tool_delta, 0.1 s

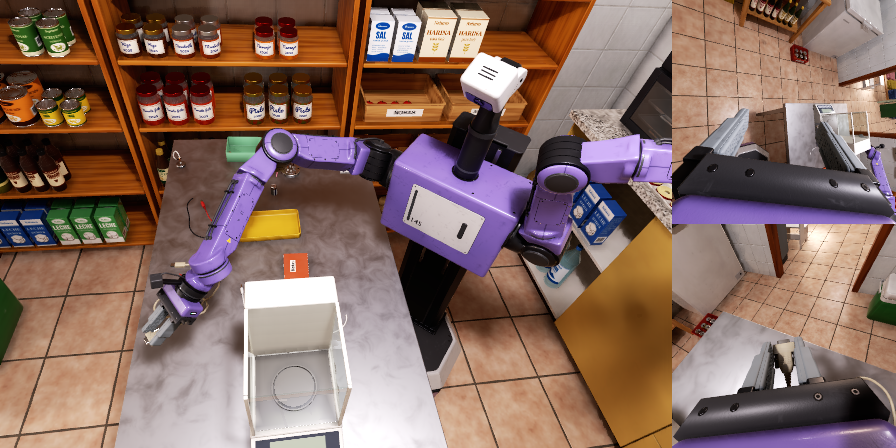R -340 899 446, -60 62 -51, -65 0 76, 30. L 676 518 380, -42 75 -51, -90 -43 11, 94. Base. Camera 1049, 6 74 67, 100 -8 0

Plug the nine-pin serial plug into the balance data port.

R552517431502504499490 L500500500 B500500500
